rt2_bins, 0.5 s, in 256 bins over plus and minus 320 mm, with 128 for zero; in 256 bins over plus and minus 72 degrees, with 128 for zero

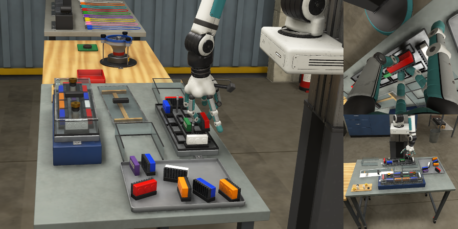R 391 130 948, -13 -14 -98, 99 9 -14, 24, tips 0 -20 146, 95 -31 143, 11 17 146, -11 16 146, -89 -29 145. Base. Camera 697 1819 1583, -11 -93 -35, -99 10 5

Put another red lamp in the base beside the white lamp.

0 127 128 120 128 128 128 240 128 128 128 128 128 128 129 128 128 128 128 128 128 128 128 128 128 128
